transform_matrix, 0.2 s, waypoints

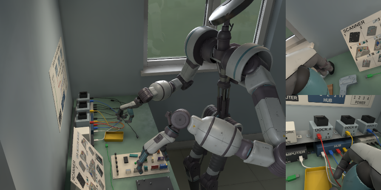R 478 -371 836, 33 23 -92, 55 -84 -1, 10, tips 24 37 133, 26 80 135, 9 54 93. L 604 273 1051, 0 0 -100, -100 0 0, 119, tips 21 14 152, 30 -130 154, 6 -130 154. Base. Camera 1069 1058 1911, -40 -78 -49, -89 46 1
right matrix: 0.770 0.547 0.329 0.478 0.498 -0.837 0.227 -0.371 0.399 -0.010 -0.917 0.836; gripper: 0.010; thumb: 0.024 0.037 0.133; index: 0.026 0.080 0.135; middle: 0.009 0.054 0.093
left matrix: 0.000 -1.000 -0.002 0.604 -1.000 0.000 -0.001 0.273 0.001 0.002 -1.000 1.051; gripper: 0.119; thumb: 0.021 0.014 0.152; index: 0.030 -0.130 0.154; middle: 0.006 -0.130 0.154
base: 0.000 0.000 0.000

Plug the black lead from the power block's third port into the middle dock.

right matrix: 0.626 0.734 0.266 0.441 0.662 -0.679 0.317 -0.352 0.413 -0.023 -0.910 0.822; thumb: 0.024 0.036 0.133; index: 0.026 0.079 0.135
left matrix: 0.000 -1.000 0.000 0.604 -1.000 0.000 0.000 0.273 0.000 0.000 -1.000 1.052; thumb: 0.021 0.013 0.152
